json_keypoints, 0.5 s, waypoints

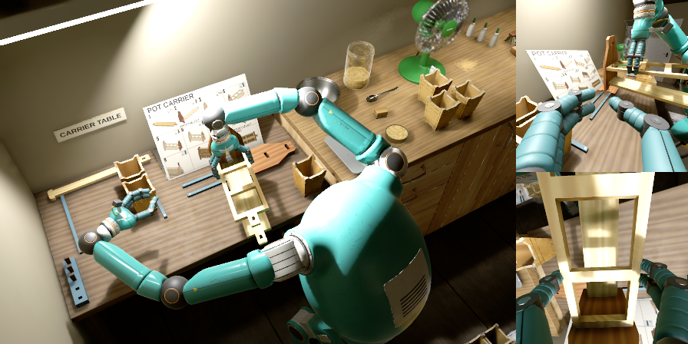R 457 95 228, -10 -16 -98, 41 89 -18, 105, tips 0 -63 145, 12 59 147, -12 59 147. L 558 368 211, 15 -99 -8, -99 -15 -1, 19, tips 0 19 145, 12 -18 147, -12 -17 147. Base. Camera -416 754 1443, 49 -44 -75, -68 -73 -2
{"right": {"points": [469.6, 113.6, 345.7, 431.6, 38.8, 239.4, 482.7, 151.1, 216.2], "thumb": [0.0, -63.5, 145.3], "index": [11.5, 59.3, 146.6], "middle": [-11.5, 58.9, 146.8]}, "left": {"points": [539.8, 486.5, 220.0, 538.6, 365.3, 210.7, 577.3, 371.2, 211.1], "thumb": [0.0, 18.8, 145.4], "index": [11.5, -17.5, 146.7], "middle": [-11.5, -17.3, 146.8]}, "base": [0.0, 0.0, 0.000]}

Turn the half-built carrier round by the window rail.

{"right": {"points": [462.6, 101.7, 337.7, 412.5, 51.3, 226.1, 491.5, 128.2, 211.4], "thumb": [0.0, -24.8, 144.3], "index": [11.5, 32.0, 146.9], "middle": [-11.5, 28.2, 146.7]}, "left": {"points": [538.9, 486.3, 221.0, 538.0, 365.1, 210.8, 576.7, 371.2, 210.9], "thumb": [0.0, 18.1, 145.5], "index": [11.5, -17.0, 146.6], "middle": [-11.5, -17.4, 146.8]}, "base": [0.1, 0.2, 0.000]}
